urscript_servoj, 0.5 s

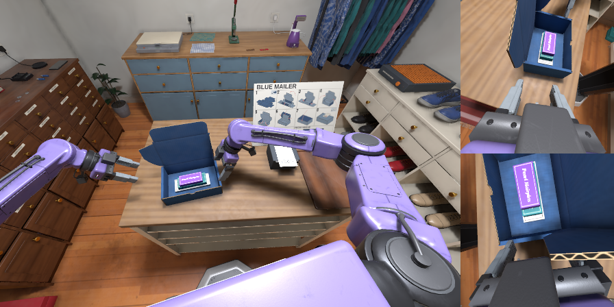R joints 76 42 90 97 -67 -75 -16, 512 -83 940, 1 38 -93, 100 -3 0, 93. L joints 76 59 93 81 -29 -82 -57, 549 239 987, -4 -69 -73, -100 3 3, 57. Torso joints 827. Base. Head -16 52. Camera 123 -17 1536, 59 -17 -79, -27 -96 0
servoj([1.3184, 0.7379, 1.5788, 1.6898, -1.1756, -1.3099, -0.2750]) # right
rq_move(1) # right
servoj([1.3202, 1.0220, 1.6282, 1.4080, -0.4985, -1.4396, -0.9988]) # left
rq_move(102) # left
set_torso([0.827])
set_base([0.000, 0.000, 0.0000])
set_head([-0.2742, 0.9068])

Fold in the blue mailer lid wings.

servoj([1.3066, 0.7241, 1.5657, 1.6696, -1.1940, -1.2979, -0.2870]) # right
servoj([1.3426, 0.5760, 1.6752, 0.6804, -0.3556, -1.7131, -1.0971]) # left
set_torso([0.828])
set_base([0.000, 0.000, -0.0007])
